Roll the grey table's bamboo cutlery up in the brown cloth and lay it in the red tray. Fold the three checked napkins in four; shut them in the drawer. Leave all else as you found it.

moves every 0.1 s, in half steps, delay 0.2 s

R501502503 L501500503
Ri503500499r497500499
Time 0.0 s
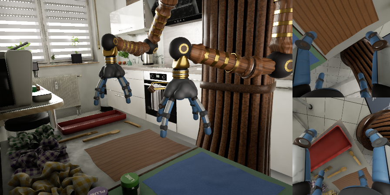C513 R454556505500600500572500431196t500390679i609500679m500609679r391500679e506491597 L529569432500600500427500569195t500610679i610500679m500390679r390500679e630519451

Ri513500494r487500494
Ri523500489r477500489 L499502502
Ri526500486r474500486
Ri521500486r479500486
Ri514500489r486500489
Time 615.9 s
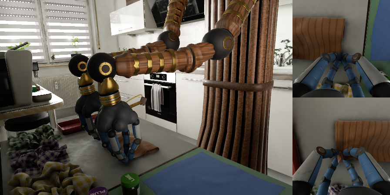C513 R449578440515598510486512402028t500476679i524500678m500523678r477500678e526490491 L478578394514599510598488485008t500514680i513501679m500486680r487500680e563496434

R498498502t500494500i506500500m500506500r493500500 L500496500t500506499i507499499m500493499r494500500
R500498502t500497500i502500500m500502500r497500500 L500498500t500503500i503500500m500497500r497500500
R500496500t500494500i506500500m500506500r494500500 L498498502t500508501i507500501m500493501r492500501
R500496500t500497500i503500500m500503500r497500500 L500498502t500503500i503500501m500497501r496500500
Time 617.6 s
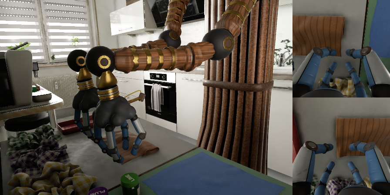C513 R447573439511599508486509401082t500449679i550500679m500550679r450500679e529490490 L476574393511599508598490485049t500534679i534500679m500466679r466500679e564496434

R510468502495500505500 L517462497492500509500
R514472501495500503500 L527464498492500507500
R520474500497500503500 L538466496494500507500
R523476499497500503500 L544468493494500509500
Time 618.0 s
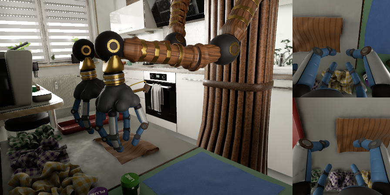C513 R447565438505600504486505401109t500436679i564500679m500564679r436500679e535493492 L478564392504600503599497485050t500535679i534500679m500465679r465500679e571502437

R528480496497500503500 L547470492494500509500
R529482496497502503500 L549474492494500507500
R529488498497502503500 L549478492495500505500
R528490496 L546482493495500505500
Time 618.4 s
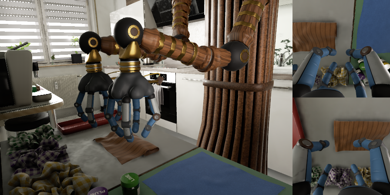C513 R452559437502600501486502401109t500436679i564500679m500565679r436500679e540495493 L487557390497600498599503485050t500535679i534500679m500465679r465500679e581508440

R530492492 L544486495495500503500
R533494491500500500500e510488484 L544488495498500502500
R535496489e512488484 L546488493498500502500
R537494487e509488486 L548488494
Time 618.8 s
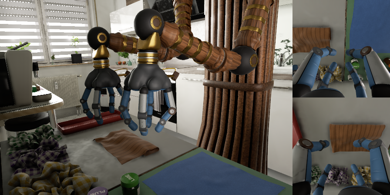C513 R458556435500600500485500401109t500436679i564500679m500565679r436500679e545497495 L497552387492600494599507485050t500535679i534500679m500465679r465500679e590512444

R540496486e509490486 L548490494498500502500
R542498484e509490486 L548492494
R540498486e507488485 L546496495500498502500
R533498487 L538496496
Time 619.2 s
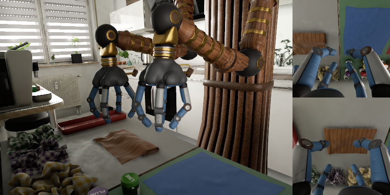C513 R467555431500600500485500401109t500436679i564500679m500565679r436500679e552498496 L509549385490599492598509484050t500535679i534500679m500465679r465500679e599516447

R526500491 L529498498498500500500
R520502494 L520500500
R511502498
L503502503500500500500
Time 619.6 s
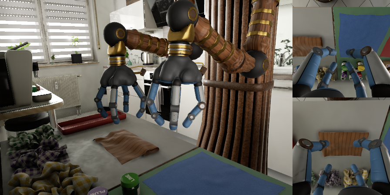C513 R474555428500600500485500401109t500436679i564500679m500565679r436500679e555498496 L517548384489599492598510485050t500535679i534500679m500465679r465500679e604517450

hold
hold
R505506505t500497500i503500500m500503500r497500500
R509512508t500493500i507500500m500506500r493500500
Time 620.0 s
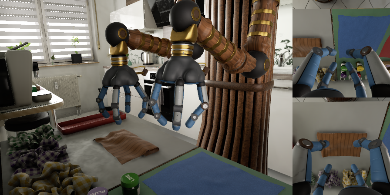C513 R475555427500600500485500401109t500436679i564500679m500565679r436500679e555498496 L518549384489599492598510485050t500535679i534500679m500465679r465500679e604517450

R512518511i506500500m500506500
R516524512
R517530514
R517534514
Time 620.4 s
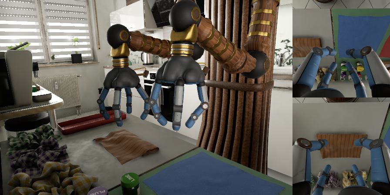C513 R476557428500600500485500401120t500430679i570500679m500569679r431500679e556500498 L518549384489599492598510485050t500535679i534500679m500465679r465500679e604517450

R516536512
R512536511
R509536508
R509538508e494494489
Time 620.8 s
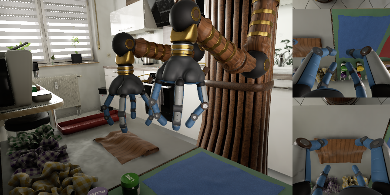C513 R480564430500600500485500401122t500429679i571500679m500571679r429500679e558503503 L518549384489599492598510485050t500535679i534500679m500465679r465500679e604517450

R507538508e495492487
R505538505
R503534505
R503530505
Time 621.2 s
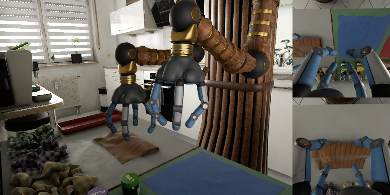C513 R481572431500600500485500401122t500429679i571500679m500571679r429500679e558504505 L518549384489599492598510485050t500535679i534500679m500465679r465500679e604517450

R503522505
R501516504
hold
hold
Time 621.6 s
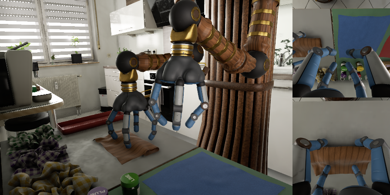C513 R481579431500600501485501401122t500429679i571500679m500571679r429500679e557505506 L518549384489599492598510485050t500535679i534500679m500465679r465500679e604517450

hold
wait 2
R502502502
R502504502
hold
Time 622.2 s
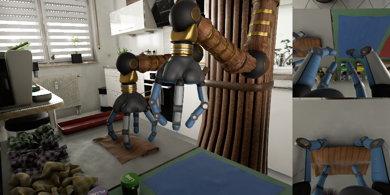C513 R481580431500600500485500401122t500429679i571500679m500571679r429500679e557505506 L518549384489599492598510485050t500535679i534500679m500465679r465500679e604517450

R503504505
hold
hold
hold
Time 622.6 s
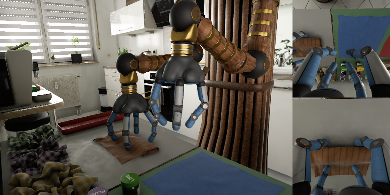C513 R481580431500600500485500401122t500429679i571500679m500571679r429500679e557505506 L518549384489599492598510485050t500535679i534500679m500465679r465500679e604517450

Rt500502500i498500500m500498500r502500500
Rt500505500i493500500m500493500r507500500
Rt500501500i498500500m500498500r502500500
Rt500506499i492500499m500492499r508500499
Rt500502500i499500500m500499500r501500500
Rt500503500i495500500m500495500r505500500
Rt500501501i499500501m500499501r501500501
Rt500502500i497500500m500497500r503500500
Rt500507499i491500499m500491499r509500499
Rt500501500i500499500m500500499r500500501
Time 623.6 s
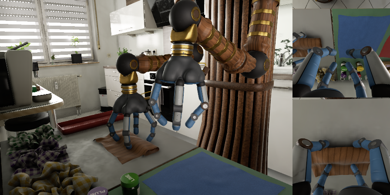C513 R481580431500600500485500401108t500436679i563500679m500563679r437500679e557505506 L518549384489599492598510485050t500535679i534500679m500465679r465500679e604517450

Rt500500501i499500500m500499500r500500501
Rt500501501i502500501m500502501
Rt500501500r501500500
Rt500504499i494500499m500495499r507500498
Rt500503500i497500500m500498500r503500500
Rt500504499i496500499m500496499r504500499
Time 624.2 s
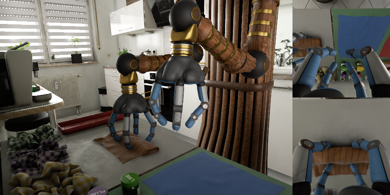C513 R481580431500600500485500401101t500440679i560500679m500560679r440500679e557505506 L518549384489599492598510485050t500535679i534500679m500465679r465500679e604517450

Rt500507499i491500499m500491499r509500499
Rt500508498i489500498m500488498r511500498
Rt500510498i487500497m500486497r513500497
Ri491500498m500491498r509500498
Rt500507500i492500499m500492499r508500499
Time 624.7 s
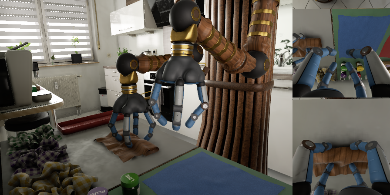C513 R481580431500600500485500401083t500448678i550500678m500551677r450500677e557505506 L518549384489599492598510485050t500535679i534500679m500465679r465500679e604517450

Rt500503500i497500500m500497500r503500500
Rt500505500i495500500m500495500r505500500
Rt500502501i498500501m500498501r502500501
Rt500504500i495500500m500495500r505500500
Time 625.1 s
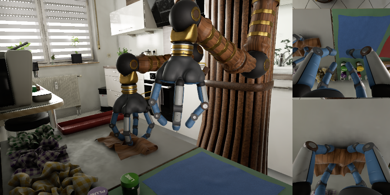C513 R481580431500600500485500401065t500456677i540500676m500540676r460500676e557505506 L518549384489599492598510485050t500535679i534500679m500465679r465500679e604517450

R501502504i497500500m500497500r503500500
Rt500505499i494500499m500494499r506500499
Rt500503500i497500500m500497500r503500500
Rt500506499i493500498m500493498r507500498
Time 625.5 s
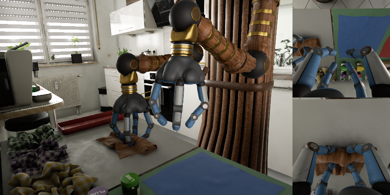C513 R481580431500600500485500401057t500460677i536500676m500537676r464500676e557505506 L518549384489599492598510485050t500535679i534500679m500465679r465500679e604517450

Rt500506499i493500498m500493498r507500498
Rt500503499i497500499m500496499r503500499
Rt500500501i500500501m501500501r499500501
Rt500498502i503501502m501503502r497500502
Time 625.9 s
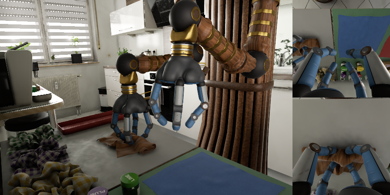C513 R481580431500600500485500401046t500466676i531500675m499531675r470500675e557505506 L518549384489599492598510485050t500535679i534500679m500465679r465500679e604517450

Rt500498502i503501502m501504502r496500502
Rr497500502
Ri502500501m501502501
Ri502500501r498500501
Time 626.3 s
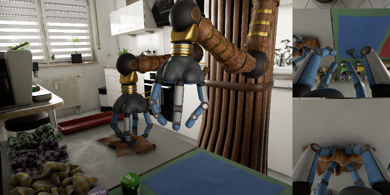C513 R481580431500600500485500401048t500465678i532500677m499533677r468500676e557505506 L518549384489599492598510485050t500535679i534500679m500465679r465500679e604517450

Rm500501501
Rt500499501m500501501
Ri501500501
Rr499500501
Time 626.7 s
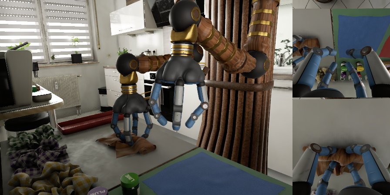C513 R481580431500600500485500401051t500465678i534500678m500535678r466500678e557505506 L518549384489599492598510485050t500535679i534500679m500465679r465500679e604517450

hold
Rt500501500
hold
hold
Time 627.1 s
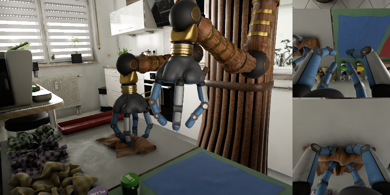C513 R481580431500600500485500401053t500464679i535500679m500536678r465500679e557505506 L518549384489599492598510485050t500535679i534500679m500465679r465500679e604517450

Rt500499500i501500500m500501500r499500500
Rt500498500i502500500m500502500r498500500
Rt500497500i503500500r497500500
Rt500498500
hold
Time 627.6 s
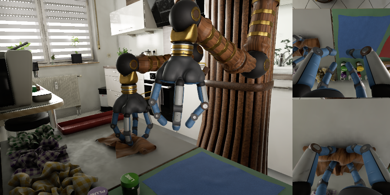C513 R481580431500600500485500401054t500463679i536500679m500537678r463500679e557505506 L518549384489599492598510485050t500535679i534500679m500465679r465500679e604517450

Rt500501500i499500500r501500500
Rt500505498i494500498m500495498r506500498
Rt500507497i489500496m500491497r511500496
Rt500508497i488500496m500489496r511500496
Ri492500497r508500497
Rm501494498
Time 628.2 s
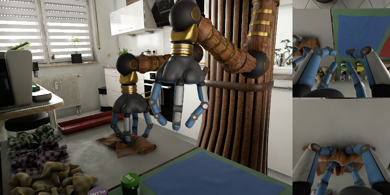C513 R481580431500600500485500401046t500467677i531500676m499532677r469500676e557505506 L518549384489599492598510485050t500535679i534500679m500465679r465500679e604517450

Rt500503500i495501499r504499499
Rm502496499
Ri496501499m502496499r504498499
Rt500503499i496501499m502495499r505498499
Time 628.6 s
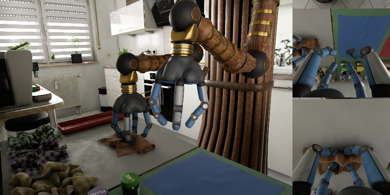C513 R481580431500600500485500401038t500471676i527499675m498528675r472502675e557505506 L518549384489599492598510485050t500535679i534500679m500465679r465500679e604517450

Rt500498501i503501502m501503502r497499502
Rt500497502i505501503m500506503r495499503
hold
Rt500498501i503500501m500503502r497499502
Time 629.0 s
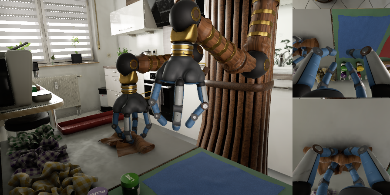C513 R481580431500600500485500401039t500470677i527500677m500528676r472501676e557505506 L518549384489599492598510485050t500535679i534500679m500465679r465500679e604517450

Ri502500501
Rm500501501
hold
R502498502
R502496502i501500500r499500500
R501492504
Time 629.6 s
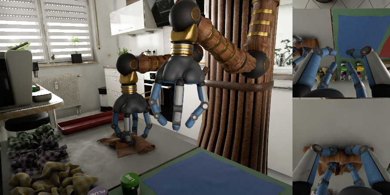C513 R481580431500600500485500401044t500468678i530500678m500532678r469500678e557505506 L518549384489599492598510485050t500535679i534500679m500465679r465500679e604517450

R503490505
R503488503
R502486502t500498501i502500501m500502501r498500501
R501484504
